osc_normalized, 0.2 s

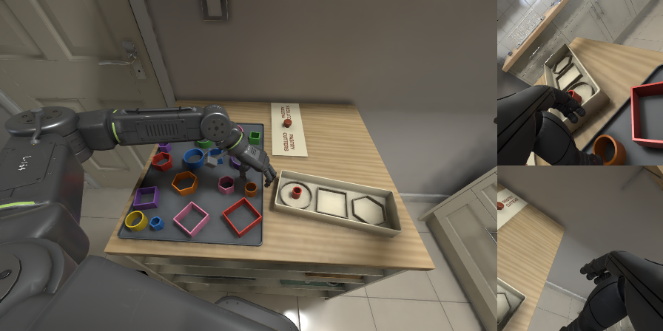R 466 -293 321, 0 0 -100, 100 0 0, 81, tips 13 -10 103, 18 89 104, 3 90 105, -11 90 102, -24 88 86. L 437 108 71, 0 -1 -100, -11 99 -1, 51, tips 12 -8 105, 20 -71 105, 5 -71 105, -8 -34 55, -18 -33 50. Base. Head 18 51. Camera 125 24 529, 60 20 -77, 32 -95 0

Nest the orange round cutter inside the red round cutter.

[0.000, 0.000, 0.000, 0.000, 0.000, 0.000, -1.00, 0.000, 0.000, 0.000, 0.000, 0.000, 0.000, 0.000, 0.000, 0.000, 0.000, 0.000, 0.000, 0.000, 0.000, 0.000, -0.003, 0.012, -0.008, 0.007, 0.001, 0.002, -0.27, 0.000, 0.000, 0.000, 0.000, 0.000, 0.000, 0.000, 0.000, 0.000, 0.000, 0.000, 0.000, 0.000, 0.000, 0.000, 0.000, 0.000, 0.000, 0.000, 0.000]
